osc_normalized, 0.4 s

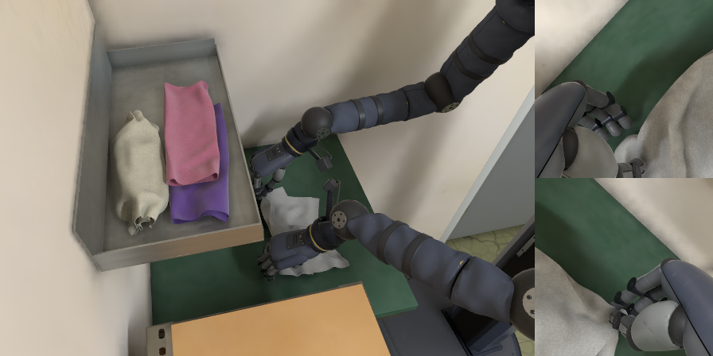R 548 -313 29, 14 0 -99, 99 2 14, 0, tips 21 49 121, 25 60 127, 5 48 123, -12 48 122, -28 50 109. L 562 -113 22, 5 -2 -100, -96 28 -5, 34, tips 15 -23 124, 21 -72 125, 4 -72 125, -12 -72 122, -27 -74 109. Camera 713 286 818, -18 -62 -76, -96 28 -1

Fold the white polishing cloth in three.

[0.000, 0.000, 0.000, 0.000, 0.000, 0.000, 1.00, 0.000, 0.000, 0.000, 0.000, 0.000, 0.000, 0.000, 0.000, 0.000, 0.000, 0.000, 0.000, 0.000, 0.000, 0.000, 0.004, 0.004, -0.025, 0.000, 0.000, 0.000, 0.29, 0.000, 0.000, 0.000, 0.000, 0.000, 0.000, 0.000, 0.000, 0.000, 0.000, 0.000, 0.000, 0.000, 0.000, 0.000]
